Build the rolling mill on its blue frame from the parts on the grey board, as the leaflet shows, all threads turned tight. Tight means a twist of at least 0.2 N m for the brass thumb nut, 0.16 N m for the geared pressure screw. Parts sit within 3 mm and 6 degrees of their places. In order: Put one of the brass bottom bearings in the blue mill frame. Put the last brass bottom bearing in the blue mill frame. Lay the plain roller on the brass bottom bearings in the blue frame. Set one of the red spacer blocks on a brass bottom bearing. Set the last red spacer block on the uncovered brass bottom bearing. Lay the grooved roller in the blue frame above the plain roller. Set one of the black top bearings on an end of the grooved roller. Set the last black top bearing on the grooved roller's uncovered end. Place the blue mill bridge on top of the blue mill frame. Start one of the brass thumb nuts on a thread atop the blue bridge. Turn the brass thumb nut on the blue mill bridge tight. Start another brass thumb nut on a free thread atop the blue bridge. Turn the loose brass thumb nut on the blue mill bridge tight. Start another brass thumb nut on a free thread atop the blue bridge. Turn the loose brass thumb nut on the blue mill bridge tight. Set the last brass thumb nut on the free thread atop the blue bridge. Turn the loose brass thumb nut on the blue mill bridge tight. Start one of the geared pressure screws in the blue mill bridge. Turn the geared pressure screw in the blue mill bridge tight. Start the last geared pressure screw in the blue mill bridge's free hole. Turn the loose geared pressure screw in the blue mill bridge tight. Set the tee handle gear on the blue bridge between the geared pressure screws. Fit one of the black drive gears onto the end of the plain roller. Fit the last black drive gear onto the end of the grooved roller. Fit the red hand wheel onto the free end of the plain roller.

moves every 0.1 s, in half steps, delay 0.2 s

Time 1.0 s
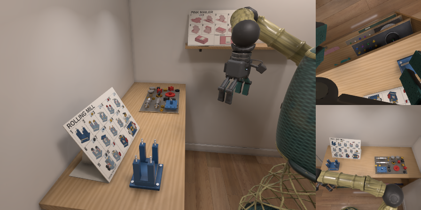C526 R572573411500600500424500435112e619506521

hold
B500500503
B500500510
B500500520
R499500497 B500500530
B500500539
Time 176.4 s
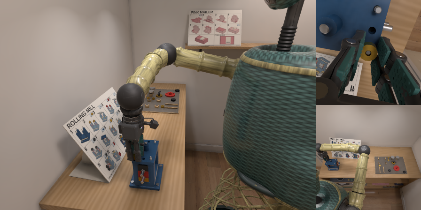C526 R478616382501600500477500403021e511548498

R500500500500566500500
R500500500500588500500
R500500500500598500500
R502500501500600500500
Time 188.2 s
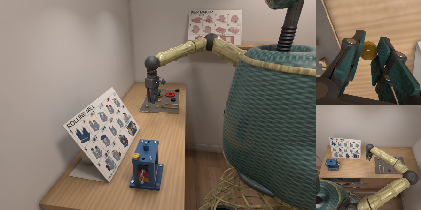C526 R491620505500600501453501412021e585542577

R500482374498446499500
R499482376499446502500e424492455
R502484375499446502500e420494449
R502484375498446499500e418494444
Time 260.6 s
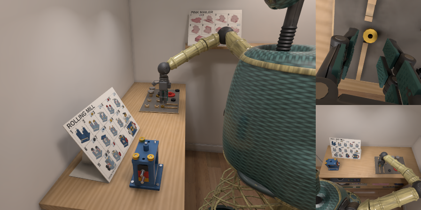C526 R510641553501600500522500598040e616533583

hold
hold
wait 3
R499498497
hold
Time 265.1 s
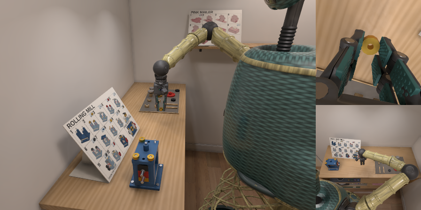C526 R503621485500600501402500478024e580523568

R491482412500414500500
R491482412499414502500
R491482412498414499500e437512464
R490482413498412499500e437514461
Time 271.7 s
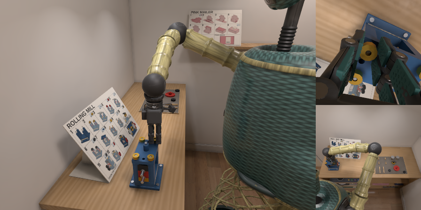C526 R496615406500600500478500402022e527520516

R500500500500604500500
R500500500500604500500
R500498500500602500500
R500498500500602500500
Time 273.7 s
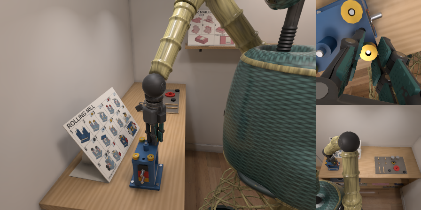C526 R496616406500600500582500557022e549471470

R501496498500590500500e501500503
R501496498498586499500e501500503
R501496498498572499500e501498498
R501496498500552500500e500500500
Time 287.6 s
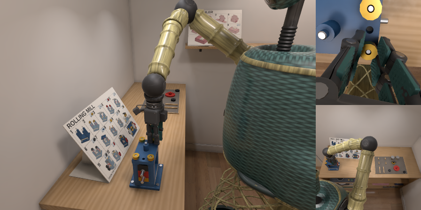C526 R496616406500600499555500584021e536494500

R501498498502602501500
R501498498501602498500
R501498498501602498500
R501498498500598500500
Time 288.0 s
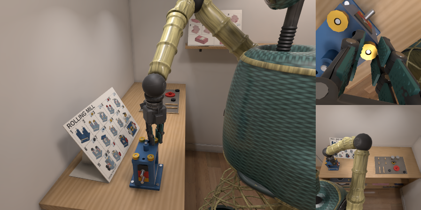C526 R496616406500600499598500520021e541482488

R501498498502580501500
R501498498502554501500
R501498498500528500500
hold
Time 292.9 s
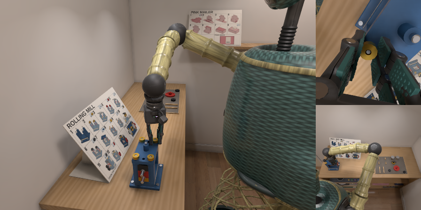C526 R496616406500600500401500512021e527522517

R500500500500602500500
R500500500500604500500
R500500500500604500500
R500498500500604500500
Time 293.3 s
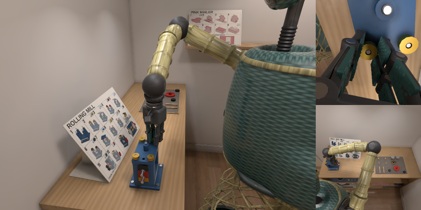C526 R496616406500600500439500579021e529512512

R500498500500602500500
R500498500500602500500
R500498500500602500500
R500498500500604500500
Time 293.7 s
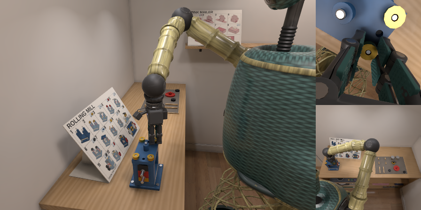C526 R496616406500600500513500599021e533502506

R500498500500604500500
R501498498500602500500
R501498498502604501500
R501498498502604501500
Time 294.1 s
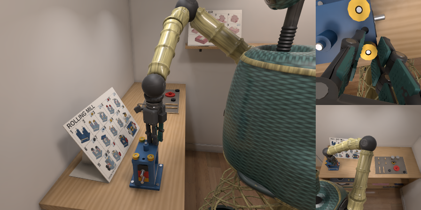C526 R496616406500600499579500561021e537490497

R501498498500598500500
R501498498500582500500
R500498500500560500500
R501498498500532500500
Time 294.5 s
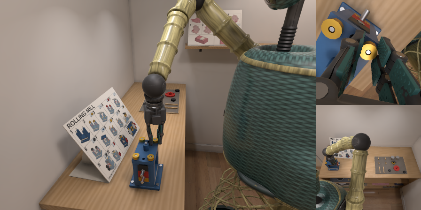C526 R496616406500600500600500502023e543479484

R501498498500512500500
hold
hold
R501498498500500500512
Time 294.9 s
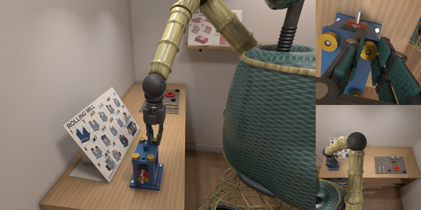C526 R496616406500600500598500481021e544477481

hold
R500498500
hold
R500500500500494500500
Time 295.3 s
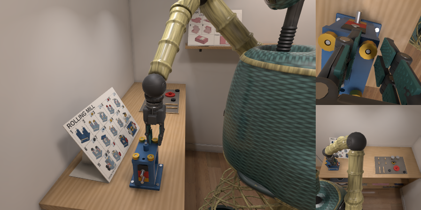C526 R496616406500600500598500481033e544477481

R500500500500474500500
R500500500500452500500
R499500502500426500500
R500500500500406500500
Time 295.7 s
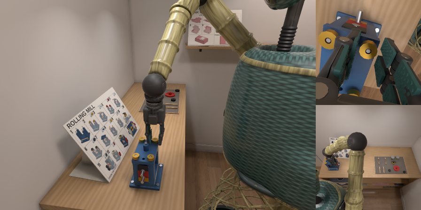C526 R496616406500600500600500500033e542480485

R500502500500400500500
R500502500502400501500
R500500500502398501500e477550544
R500500500500402500500
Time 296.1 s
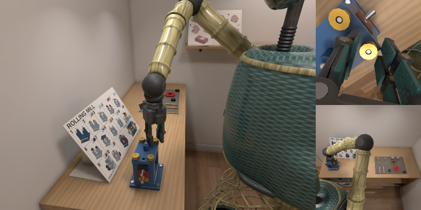C526 R496616406500600500580500560033e536492498

R502500501500420500500
R502500501500444500500
R501500498500472500500
hold
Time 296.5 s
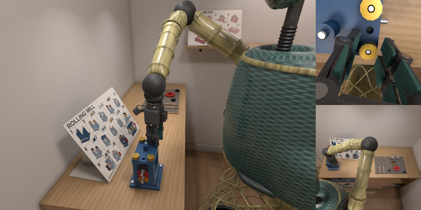C526 R496616406500600500526500597033e533501506

hold
R500500500500500500479
hold
hold
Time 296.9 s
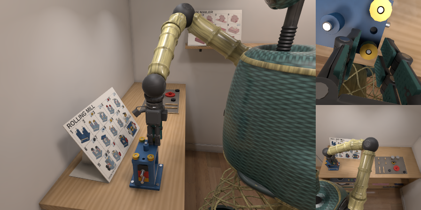C526 R496616406500600500518500598032e533501506

hold
R500500500500506500500
R500500500500530500500
R500500500500548500500
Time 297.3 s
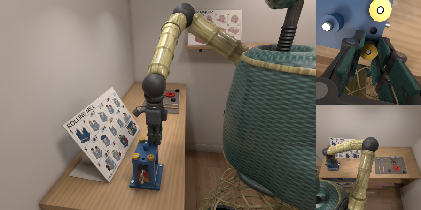C526 R496616406500600500519500598021e533501506

R500500500500536500500
hold
hold
hold
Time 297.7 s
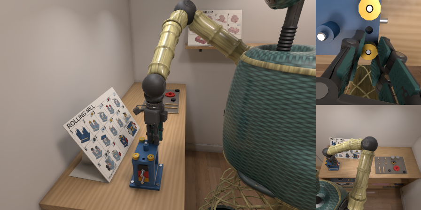C526 R496616406500600500542500591020e534498503

hold
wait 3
R500500500500528500500
R500500500500552500500
R500500500500540500500
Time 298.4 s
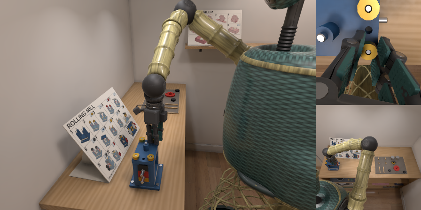C526 R496616406500600500549500587021e534497502

hold
hold
R500500500500506500511
hold
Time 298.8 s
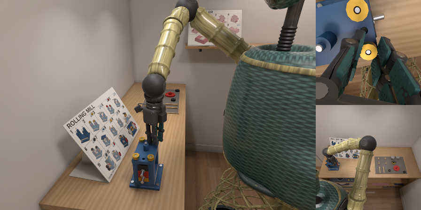C526 R496616406500600500562500579022e535494500

hold
hold
hold
hold
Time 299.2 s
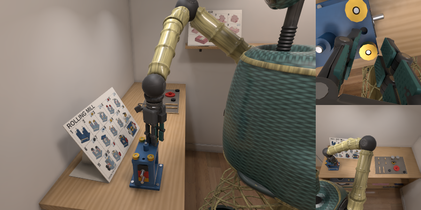C526 R496616406500600500564500577033e535494500

R500488500
R500472500
R502450501
R500436504500498500533
R499448522
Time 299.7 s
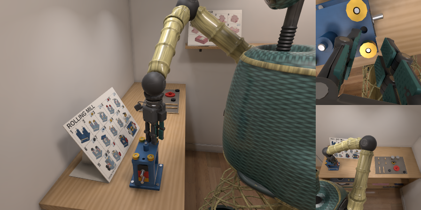C526 R496612406500600500564500577033e538491502

R498472541500496500500
R496494569500490500500
R495508595500484500500
R494514612500478500500
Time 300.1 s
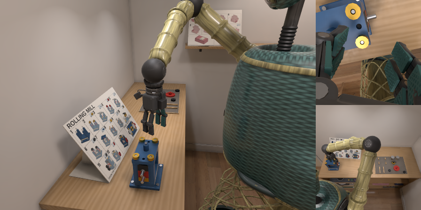C526 R495603412500600500561500579066e544490511

R495516619501474498500
R494514621503472499500
R494516621502472501500
R496516622502472501500
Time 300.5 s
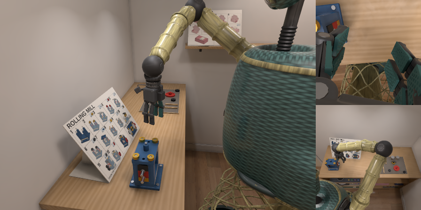C526 R494606441500600500544500590066e554497532

R495516624500472500500
R493516623500472500500
R494516621503472499500
R492516620503472499500
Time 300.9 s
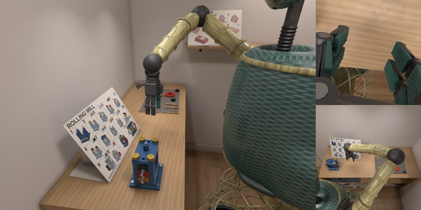C526 R492610468500600499524501597066e567506552

R492516620502472501500e560544560
R494516621502472501500e560544555
R495516624502472501500e560542551
R491514622502472501500
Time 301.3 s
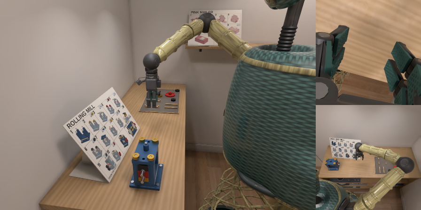C526 R491613491500600499505501600066e581516565

R492516620503472499500
R492516620502472501500
R494516621502472501500
R493516623502472501500
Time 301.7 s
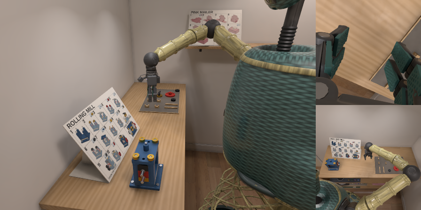C526 R489617522500600499480501598066e593524574

R492514620502472501500
R492514620502472501500
R492516620502472501500
R492516620502472501500
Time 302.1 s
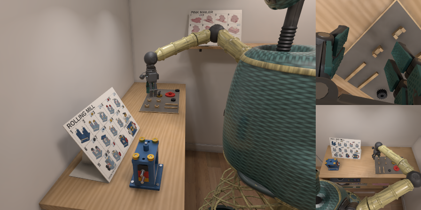C526 R488621549500600499460501592066e601531579

R492516620502472501500e512534512
R492516620502472501500e504534511
R492514620502472501500e498530508
R492514620502474501500
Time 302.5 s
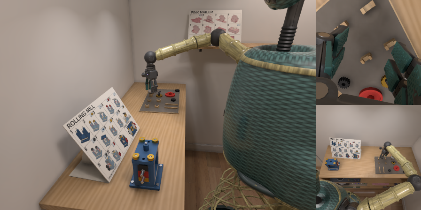C526 R486624573500600499443501582066e604538582

R493516614502476501500
R492514596504486502500
R492512574504494502500
R493514543
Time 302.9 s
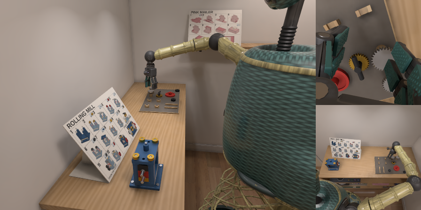C526 R485628599500600499429501570066e602544583

R495518515
R496512503
hold
hold
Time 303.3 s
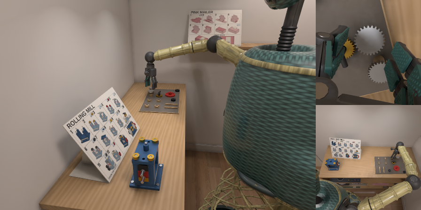C526 R484632608500600500428500569066e600547583

hold
hold
hold
R499498497
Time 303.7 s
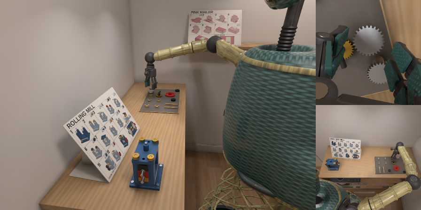C526 R484632607500600500428500569066e600547583

R497496496
hold
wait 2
R501510498501500498496
R499520497
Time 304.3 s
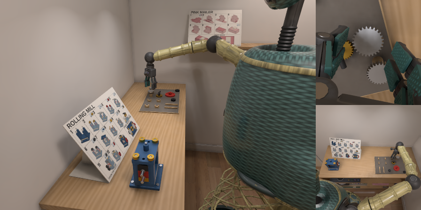C526 R484631607500600500428500569066e599546582

R499530497
R501536498
R503532499
R500522500
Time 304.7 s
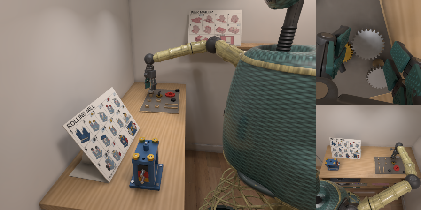C526 R484637607500600500428500569062e598549583

hold
hold
R501498498500500500477
hold
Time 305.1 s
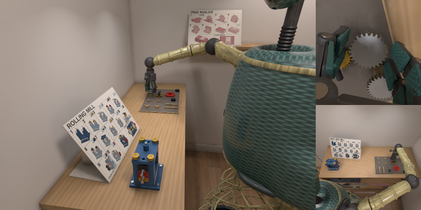C526 R484641607500600500428500569062e598550583

hold
hold
hold
hold
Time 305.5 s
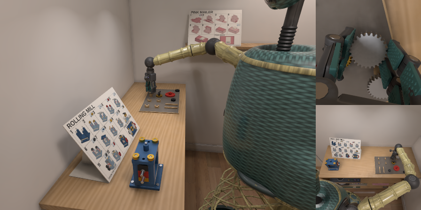C526 R484641607500600500428500569049e598550583

R498486499
R498470499
R499444497
R500424496
R501420489
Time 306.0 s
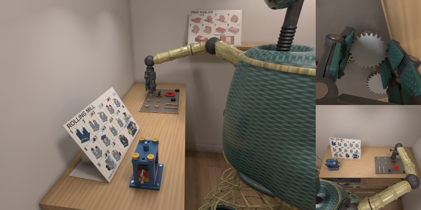C526 R484632607500600500428500569049e599547582

R500428478500498500500
R499452451500490500500
R499474422500480500500
R500482398500464500500
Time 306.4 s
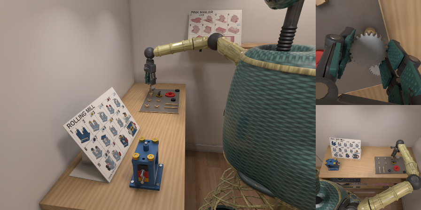C526 R484620599500600501424500565049e601540582

R498480382498448499500
R500482374498442499500
R498482373498440499500e495490496
R500482374498438499500e489494495
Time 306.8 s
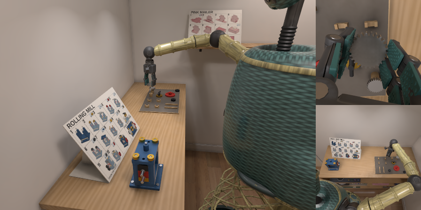C526 R484616574500600501405500532049e603536581

R501482372498438499500e481492493
R499482371498440499500
R499484371498438499500
R498484373498438499500
